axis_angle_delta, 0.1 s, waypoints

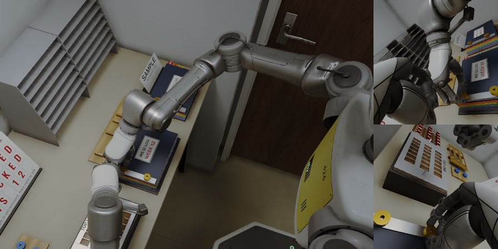R 638 -14 64, -1 -2 -100, 32 95 -2, 10, tips 17 38 133, 26 67 135, 7 62 133, -11 45 61. L 618 90 160, 13 -23 -96, -49 83 -27, 0, tips 25 -69 94, 24 -58 110, 6 -43 69, -11 -41 63. Base. Camera 346 483 1128, 12 -56 -82, -95 -31 8

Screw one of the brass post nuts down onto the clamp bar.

right position: -0.4 0.3 0.1; rotation: 0.05 -0.02 -1.00 15.0; gripper: 0.0; thumb: 0.1 2.2 -0.9; index: -0.3 -1.3 -0.4; middle: 0.0 -0.4 -0.2; ring: 0.0 0.0 0.0
left position: 0.0 0.0 0.0; rotation: -0.32 -0.65 0.68 0.4; thumb: -0.1 0.2 1.0; index: -0.1 0.8 -3.4; middle: 0.0 0.0 0.1; ring: 0.0 0.0 0.0
base: 0.1 0.0 0.0
